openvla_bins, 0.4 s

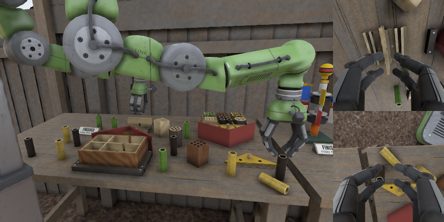R 328 111 587, 2 96 29, -99 -2 16, 22, tips 18 -19 147, 18 19 146, -18 19 146, -18 -19 146. L -145 -2 1060, -9 95 31, -32 27 -91, 19, tips 18 17 147, 18 -17 147, -18 -17 146, -18 17 147. Base. Camera 404, -2 -96 -29

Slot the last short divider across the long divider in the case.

128 128 128 128 128 128 45 128 128 128 128 128 128 128 128 128 128 128 128 129 137 134 128 101 122 37 128 128 128 128 128 128 128 128 128 128 128 128 128 128 128
